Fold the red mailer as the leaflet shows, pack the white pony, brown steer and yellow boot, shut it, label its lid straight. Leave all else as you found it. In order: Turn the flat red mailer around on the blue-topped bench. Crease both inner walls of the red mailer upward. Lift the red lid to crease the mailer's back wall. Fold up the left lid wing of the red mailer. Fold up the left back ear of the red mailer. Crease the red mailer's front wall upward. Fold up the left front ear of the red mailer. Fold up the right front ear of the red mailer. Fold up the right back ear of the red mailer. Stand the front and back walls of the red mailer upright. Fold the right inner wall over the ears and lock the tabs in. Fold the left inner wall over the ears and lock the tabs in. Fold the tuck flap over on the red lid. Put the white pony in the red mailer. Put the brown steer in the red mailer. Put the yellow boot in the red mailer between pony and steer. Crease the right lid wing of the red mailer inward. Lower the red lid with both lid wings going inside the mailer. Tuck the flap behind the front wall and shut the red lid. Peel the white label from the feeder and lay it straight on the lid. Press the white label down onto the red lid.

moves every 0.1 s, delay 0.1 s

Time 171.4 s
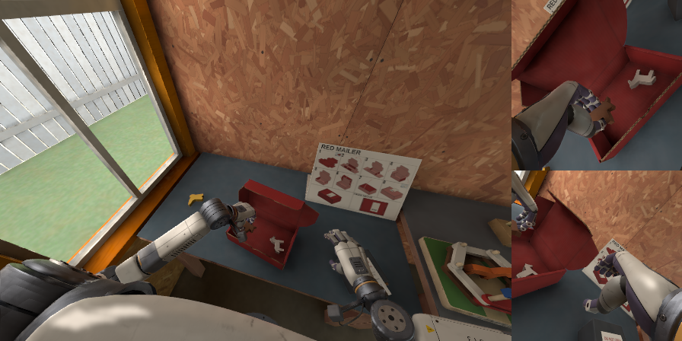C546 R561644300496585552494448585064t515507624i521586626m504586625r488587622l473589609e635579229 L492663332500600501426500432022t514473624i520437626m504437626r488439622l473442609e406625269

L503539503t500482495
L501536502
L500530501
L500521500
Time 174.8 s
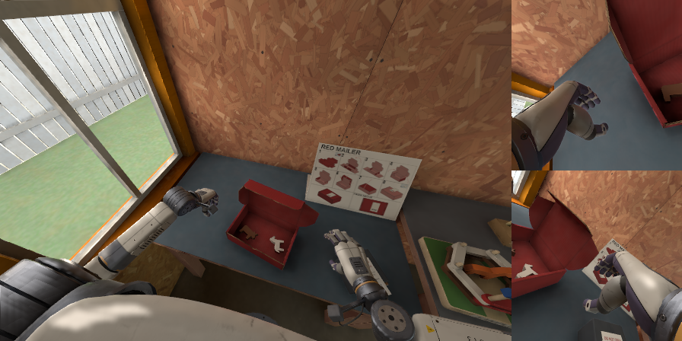C546 R561644300496585552494448585064t515507624i521586626m504586625r488587622l473589609e635579229 L451659351501600500472500404044t515482625i521424626m503424626r488423622l473422610e393618262

L457497542500481501500
L458497542501482501500
L457497543501482500500
L458497541500482500500
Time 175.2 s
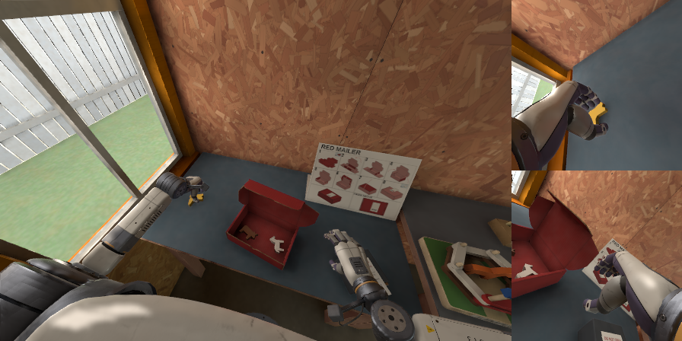C546 R561644300496585552494448585064t515507624i521586626m504586625r488587622l473589609e635579229 L434658368500600500497500400044t515482625i521424626m503424626r488423622l473422610e395618269

L465497534500485500500
L481498519500492501500
hold
hold
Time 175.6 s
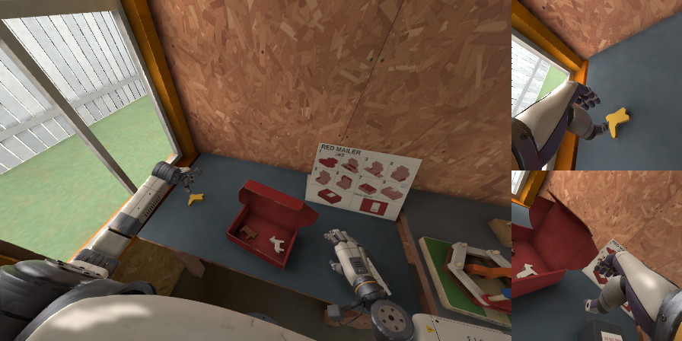C546 R561644300496585552494448585064t515507624i521586626m504586625r488587622l473589609e635579229 L422657379500600499514499401043t515482625i521424626m503424626r488423622l473422610e398617277

L501500499
hold
hold
hold
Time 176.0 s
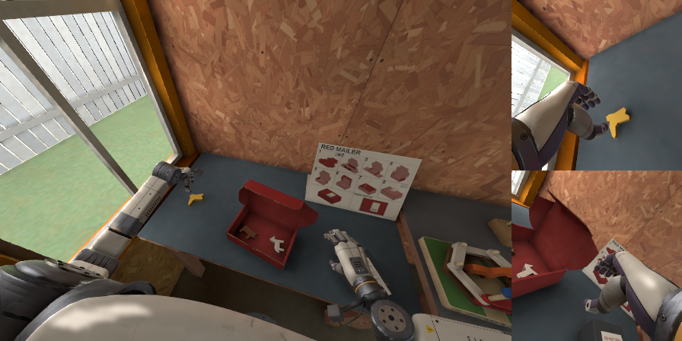C546 R561644300496585552494448585064t515507624i521586626m504586625r488587622l473589609e635579229 L422657379500600500514500401043t515482625i521424626m503424626r488423622l473422610e398617278

L500501500
hold
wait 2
L501521501500502500500t500506500i500495500m501494500r500494500l500494500
L502542502500503500500
